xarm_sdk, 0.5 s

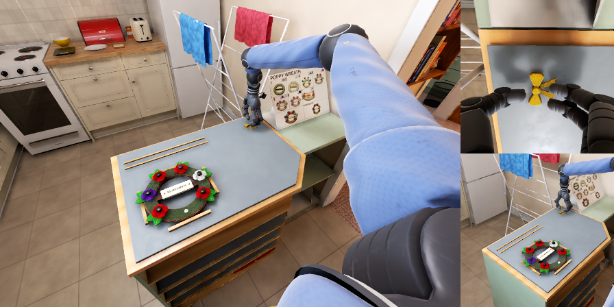R 919 -610 40, 0 0 -100, -100 6 0, 37, tips 0 -31 158, 15 29 160, -15 29 160. Base. Camera 131 -48 682, 64 -35 -68, -48 -88 0
arm.set_servo_cartesian([919.5, -610.4, 40.1, -180.0, 0.0, -93.3])
arm.set_gripper_position(207)
arm.move_thumb(0.0, -30.6, 158.3)
arm.move_index(15.2, 28.9, 160.3)
arm.move_middle(-15.2, 29.1, 160.4)
base.move(0.0, 0.0, 0.0)

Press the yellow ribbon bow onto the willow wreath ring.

arm.set_servo_cartesian([920.6, -610.0, 17.0, -179.8, 0.0, -94.2])
arm.set_gripper_position(126)
arm.move_thumb(0.0, -24.4, 158.7)
arm.move_index(15.2, 20.2, 160.3)
arm.move_middle(-15.2, 20.4, 160.4)
